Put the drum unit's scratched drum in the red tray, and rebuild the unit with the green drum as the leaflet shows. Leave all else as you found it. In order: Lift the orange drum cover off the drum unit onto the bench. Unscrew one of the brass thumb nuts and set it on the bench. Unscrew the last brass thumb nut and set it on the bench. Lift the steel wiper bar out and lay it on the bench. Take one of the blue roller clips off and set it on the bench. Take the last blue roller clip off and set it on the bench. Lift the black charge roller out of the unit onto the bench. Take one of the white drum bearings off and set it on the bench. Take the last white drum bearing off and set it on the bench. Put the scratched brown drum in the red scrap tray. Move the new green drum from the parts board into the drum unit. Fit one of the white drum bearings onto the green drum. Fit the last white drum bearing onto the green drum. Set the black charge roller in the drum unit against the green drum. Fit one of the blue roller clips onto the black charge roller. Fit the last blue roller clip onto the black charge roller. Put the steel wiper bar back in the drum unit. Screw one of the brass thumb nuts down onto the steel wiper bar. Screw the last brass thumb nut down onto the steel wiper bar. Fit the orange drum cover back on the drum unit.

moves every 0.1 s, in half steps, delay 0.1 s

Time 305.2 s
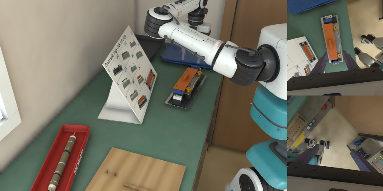C533 R697619546500600500596500527128e758571506 L555652551500600500590500457059e513586489

hold
hold
hold
hold
hold
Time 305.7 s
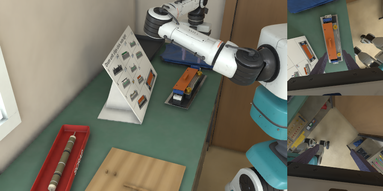C533 R697619546500600500596500527128e758571506 L555652551500600500590500457059e513586489

hold
hold
hold
hold
hold
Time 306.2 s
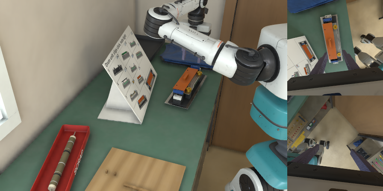C533 R697619546500600500596500527128e758571506 L555652551500600500590500457059e513586489

done
